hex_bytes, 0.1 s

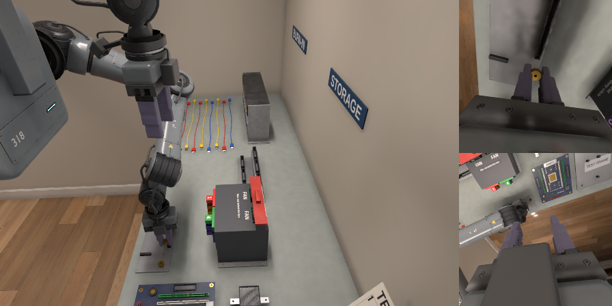R -139 261 473, 0 100 0, -13 0 -99, 51. L -232 748 594, 0 100 0, 99 0 12, 17. Base. Camera 806, -2 58 82, 100 4 0

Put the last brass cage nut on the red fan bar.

7B17D79537FF7FF905AD18878D67098007FD6BFFF6800800800
